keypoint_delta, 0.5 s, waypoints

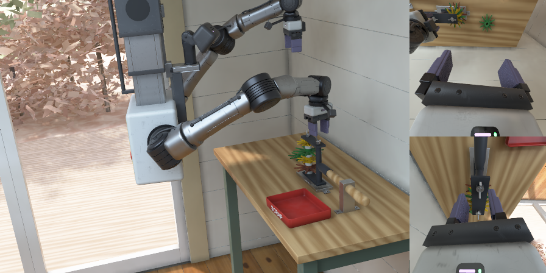R 365 643 1773, 0 100 0, -90 0 -44, 40. L 315 360 1980, 0 100 0, -7 0 100, 94. Base. Camera 868, -3 33 94, 100 10 0

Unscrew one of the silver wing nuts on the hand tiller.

R496533496 B500500500
